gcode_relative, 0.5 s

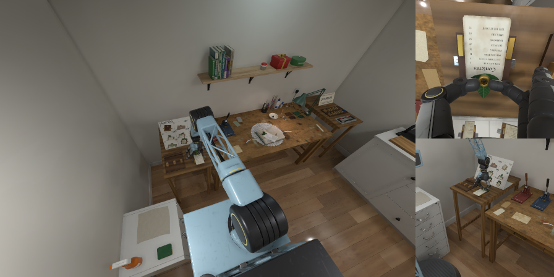R 814 38 899, -1 0 -100, 0 100 0, 15, tips 0 -22 158, 30 110 169, 0 17 160, -30 105 171. Base. Camera 14 180 2044, 63 -20 -75, -30 -95 0

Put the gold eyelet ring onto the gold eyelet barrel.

G91 G1 X0.0 Y0.0 Z0.0 A0.0 B0.0 C0.0 S20.6
M100 (thumb) 0.0 -5.0 0.9
M100 (index) 0.0 -1.9 1.8
M100 (middle) 0.0 5.2 0.4
